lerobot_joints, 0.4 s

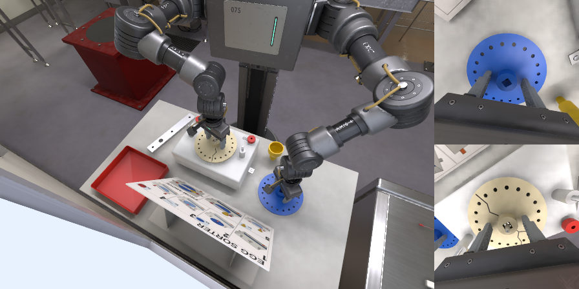R joints 103 2 -113 101 -65 9 30, 468 -28 123, 0 0 -100, -36 -93 0, 64. L joints 94 29 -123 92 -58 2 100, 540 262 23, 0 0 -100, -80 -60 0, 64. Torso joints 757. Base. Camera 867 177 787, -49 -24 -84, -36 93 -6
{"right_j1.pos": 103.5, "right_j2.pos": 1.9, "right_j3.pos": -113.1, "right_j4.pos": 101.2, "right_j5.pos": -65.5, "right_j6.pos": 9.0, "right_j7.pos": 29.7, "right_grip.pos": 58, "left_j1.pos": 93.9, "left_j2.pos": 28.9, "left_j3.pos": -123.3, "left_j4.pos": 92.2, "left_j5.pos": -58.5, "left_j6.pos": 2.2, "left_j7.pos": 99.8, "left_grip.pos": 59, "t1.pos": 757.3, "forward.pos": 0.0, "left.pos": 0.0, "turn_left.pos": 0.0}

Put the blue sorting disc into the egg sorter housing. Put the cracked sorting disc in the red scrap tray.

{"right_j1.pos": 103.4, "right_j2.pos": 2.0, "right_j3.pos": -113.1, "right_j4.pos": 101.4, "right_j5.pos": -65.4, "right_j6.pos": 8.7, "right_j7.pos": 29.8, "right_grip.pos": 28, "left_j1.pos": 94.0, "left_j2.pos": 28.9, "left_j3.pos": -123.3, "left_j4.pos": 92.3, "left_j5.pos": -58.5, "left_j6.pos": 2.1, "left_j7.pos": 99.8, "left_grip.pos": 28, "t1.pos": 757.3, "forward.pos": 0.0, "left.pos": 0.0, "turn_left.pos": 0.0}
